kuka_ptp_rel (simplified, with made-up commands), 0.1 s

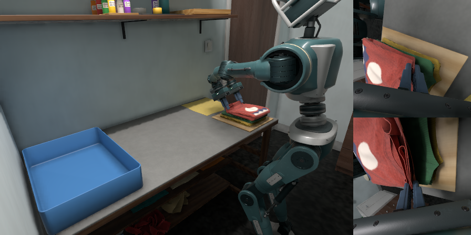R joints 69 39 -85 78 101 -103 -43, 406 -224 79, -57 7 -82, 81 -11 -57, 7. L joints 82 -18 -122 32 -47 95 128, 421 -66 77, -56 7 -83, 82 -9 -56, 6. Torso joints 409. Base. Camera -189 1084 570, 62 -68 -40, -75 -66 -4

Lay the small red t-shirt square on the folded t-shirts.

R: PTP_REL {A1 0.02, A2 -0.02, A3 -0.01, A4 0.04, A5 -0.42, A6 0.34, A7 -0.25}
R: GRIP(7.7)
L: PTP_REL {A1 -0.06, A2 -0.04, A3 -0.04, A4 -0.21, A5 -0.14, A6 -0.27, A7 -0.21}
L: GRIP(4.9)
